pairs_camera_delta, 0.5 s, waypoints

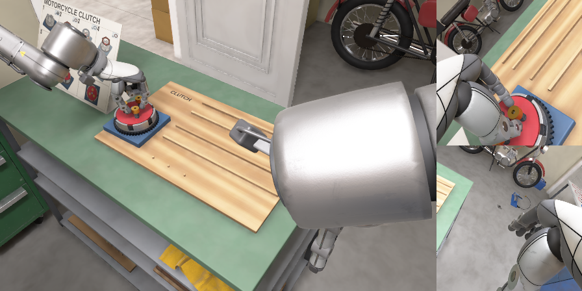R 150 93 404, 2 71 71, 76 -47 45, 104, tips 9 -10 133, 25 112 135, 7 113 135, -11 113 131. L -221 -103 908, 1 71 70, -85 38 -37, 11, tips 15 -31 134, 17 -70 135, 7 -47 73, -11 -44 67. Camera 659, -2 -71 -71

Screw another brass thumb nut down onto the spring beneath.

R: position x=+1 y=+1 z=+0 | L: position x=+1 y=+0 z=-1 rotation rx=-0.8 ry=-43.3 rz=-43.0 grip=+1 thumb thumb_x=+0 thumb_y=+0 thumb_z=+0 index index_x=-1 index_y=-1 index_z=+0 middle middle_x=+0 middle_y=+0 middle_z=+4 ring ring_x=-1 ring_y=+0 ring_z=+4
